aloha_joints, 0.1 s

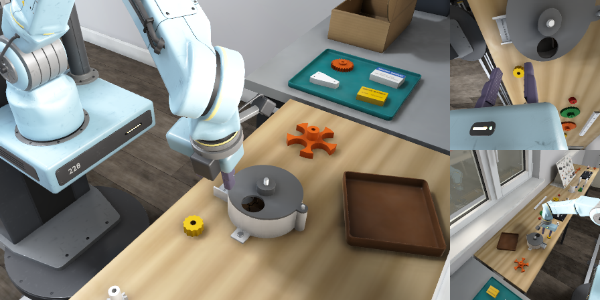R joints -2 34 -17 92 6 72 42, 592 -42 87, -1 23 -97, 100 5 0, 40. Torso joints 361. Camera 857 -409 518, -45 62 -64, 81 59 0
[-0.038, 0.598, -0.294, 1.608, 0.097, 1.249, 0.726, 0.56, 0.361]

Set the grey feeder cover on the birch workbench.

[-0.094, 0.575, -0.375, 1.673, 0.328, 1.133, 1.063, 0.56, 0.361]
